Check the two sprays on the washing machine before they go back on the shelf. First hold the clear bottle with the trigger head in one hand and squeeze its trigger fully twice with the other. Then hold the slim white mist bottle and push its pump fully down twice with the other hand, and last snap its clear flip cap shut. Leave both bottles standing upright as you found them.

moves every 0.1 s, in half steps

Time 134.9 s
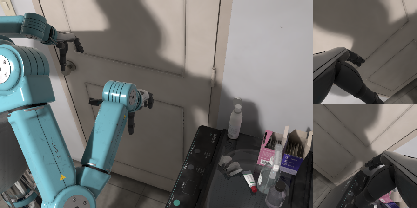C546 R477683421500600500539500592096t515488623i521606624m504606625e445654333 L413677491500600500461500408096t515512623i521394624m504394625e334639490

hold
R500502500 L500502500
R500510500e502506498 L500510500e499524490
R500520500e506516498 L500520500e501544484
R500530500e506526498 L500530500e501556484
R500536500e504534498 L500538500e501560484
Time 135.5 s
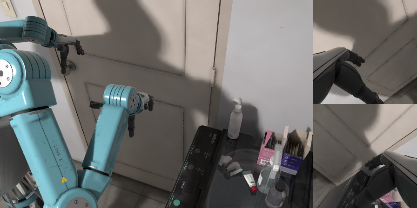C546 R477687421500600500539500592096t515488623i521606624m504606625e446657332 L413681491500600500461500408096t515512623i521394624m504394625e334646487

R500546500e502538496 L500546500e501564484
R500554500e500540496 L500554500e499568482
R500552500e500540498 L500552500e499564484
R500544500e500540498 L500544500e501558488
R500542500e502540500 L500540500e501554490
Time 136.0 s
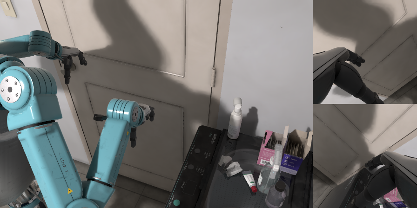C546 R477700421500600500539500592096t515488623i521606624m504606625e446668332 L413693491500600500461500408096t515512623i521394624m504394625e333663483

R500542500e502540500 L500542500e501554490
R500544500e500540500 L500544500e501554492
R500542500e502540500 L500542498e501552492
R500542500e502540500 L500544500e501552492
R500540500e502540500 L500542500e501552492
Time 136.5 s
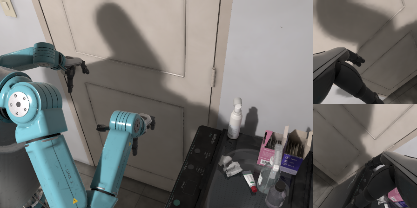C546 R477711421500600500539500592096t515488623i521606624m504606625e446678332 L413705491500600500461500408096t515512623i521394624m504394625e334677481

R500544500e502540498 L500544500e501552492
R500542500e502540500 L500542500e503552492
R500544500e502540500 L500544500e503552492
R500542500e504538498 L500542500e504552494
R500546500e506536498 L500546500e503554492
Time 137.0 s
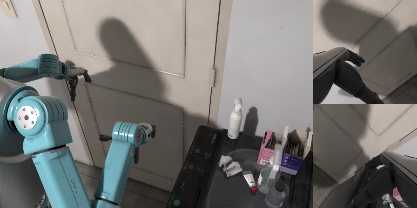C546 R477722421500600500539500592096t515488623i521606624m504606625e447689331 L413716491500600500461500408096t515512623i521394624m504394625e334691479

R500546500e506538498 L500546500e503554490
R502546500e504540500 L500544500e503554490
R500546500498500500500e502542502 L500542500e503554490
R500544500e502542504 L500540500e503552492
R500544502e502542504 L500542500e503554490
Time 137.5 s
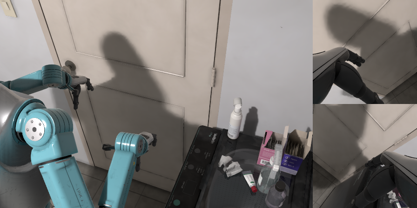C546 R477733421500600499539501592096t515488623i521606624m504606625e448699331 L413727491500600500461500408096t515512623i521394624m504394625e335705477

R500544502498500502500e502542502 L500542500e505554490
R500546500e502540502 L500542500e505554488
R502542500e502540502 L500538500e507554487
R500536500e504538502 L500532500e509554487
R500524500e504530502 L500522500e511544487
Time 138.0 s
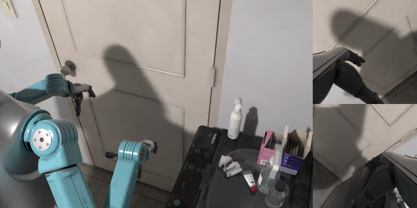C546 R477745421499600498539502592096t515488623i521606624m504606625e448710332 L413738491500600500461500408096t515512623i521394624m504394625e336719474

R500514500 L500512500e507526485
Le503510488
hold
hold
hold
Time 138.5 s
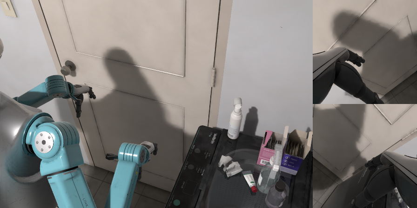C546 R477747421499600498539502592096t515488623i521606624m504606625e448712332 L413739491500600500461500408096t515512623i521394624m504394625e337723471

R504500502
R520500504500502494500
R551502508501504484500e505516518
R585502513502504474500e504528530
R618498515501508464500e507536542
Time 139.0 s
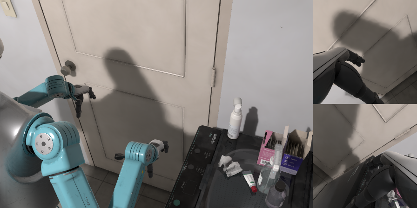C546 R491747423512599499541496591096t515488623i521606624m504606625e450715335 L413739491500600500461500408096t515512623i521394624m504394625e337723471

R643492513499510456500e512540553
R661486507494512450500e515542565
R668482499490516447500e518542577
R668478489484518447500e519540585
R659478481478518452500e521536593
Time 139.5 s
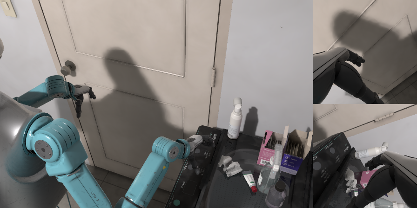C546 R535742422552584486548484586096t515488623i521606624m504606625e455725353 L413739491500600500461500408096t515512623i521394624m504394625e337723471

R645478476473518458500e524528596
R624482476469516464500e524520594
R603486480468514470500e521512589
R581490486470510478500e518504581
R563492491473508484500e516498571
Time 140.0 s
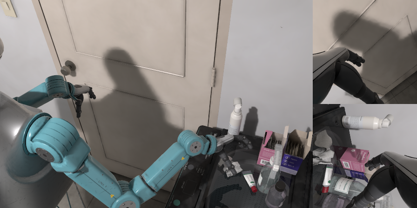C546 R563738416567562459556494583096t515488623i521606624m504606625e461729376 L413739491500600500461500408096t515512623i521394624m504394625e337723471

R546496496477506490500e513496557
R530498500483504493500e509498539
R516498499490502497500e504498522
R506498500496500498500
hold
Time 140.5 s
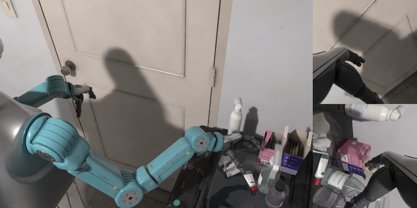C546 R569737416569554452557500582096t515488623i521606624m504606625e464728385 L413739491500600500461500408096t515512623i521394624m504394625e337723471

hold
R502504500
R516514497t500505501i500495501m500495500
R534526493500502500500
R551538486500504498500i500495501m500495500
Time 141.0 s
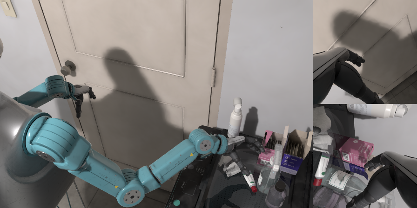C546 R574741414568554451558500581094t515492624i521601625m504602625e465727385 L413739491500600500461500408096t515512623i521394624m504394625e337723471

R559546479500504498500t500505500i500496500m500495500
R552542476500504500500t500505501i500497501m500499500
R542534477t500514502i500491501m500496500
R534526479t500503500i500499500m500499500
R527520484500500498500t500509501i500495500m500496500
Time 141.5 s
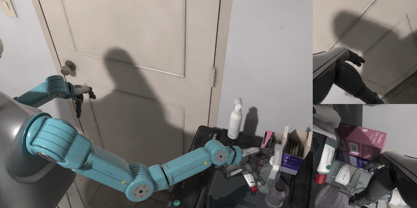C546 R585749409567554449560500580078t515503626i521593626m504598625e473722387 L413739491500600500461500408096t515512623i521394624m504394625e337723471

R513512491t500494499i500504499m500499500
hold
Rm500501500
hold
R500500500
Rt500505500i500495500m500494500
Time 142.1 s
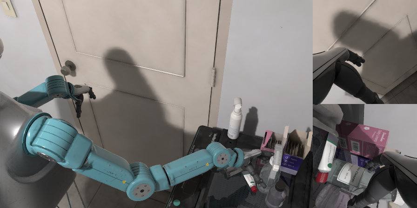C546 R587751408568553449560500580085t515497625i521597625m504597625e474721387 L413739491500600500461500408096t515512623i521394624m504394625e337723471

Rt500510500i500489500m500488500
Rt500511500i500488500m500488500
Rt500510500i500489500m500488500
Rt500510500i500488500m500488500
Rt500510500i500488500m500499500
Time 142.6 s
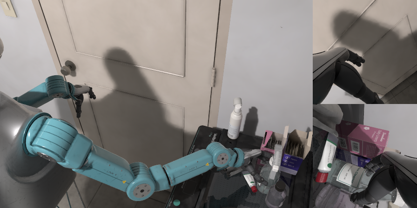C546 R587751408568553449560500580058t515509625i521581626m504582626e474721387 L413739491500600500461500408096t515512623i521394624m504394625e337723471

Rt500505500i500497500m500499500
Rt501523497i500488498m500494498
Rt503538491i499478495m500487497
Rt503543488i499473494m500485496
Rt503544487i499471493m500483496
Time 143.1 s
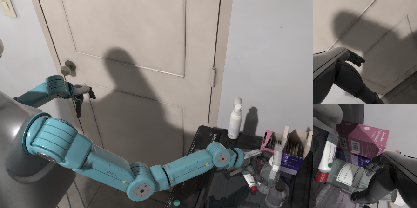C546 R587751408568553449560500580055t515511625i521581625m504582625e474721387 L413739491500600500461500408096t515512623i521394624m504394625e337723471

Ri499470493m500482496
hold
Rt504543487
hold
R500496500 L504498498t500498501i500502501m500503500
R496476502 L519488492494502494500t500496501i500505501m500505500
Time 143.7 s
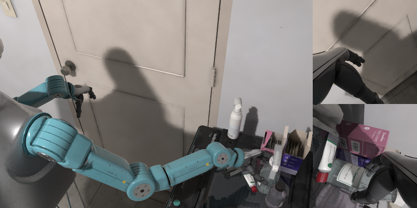C546 R587751408567553449560500580055t516511624i521581625m503581625e474721387 L413739491500600500461500408096t515512623i521395624m504394625e338723471

R490454503 L535476485489506489500t500496501m500505500e521490506
R482446503500488500500 L539472483487508485500t500496501i500502501m500501500e518482519
R474448506500474500500 L537474485487508485500t500499500m500501500e512478523
R469452509500464500500 L535476485487508485500e508478521
R466458507500460500500t501543487m501483496 L533478485485508485500i500501500e506480522
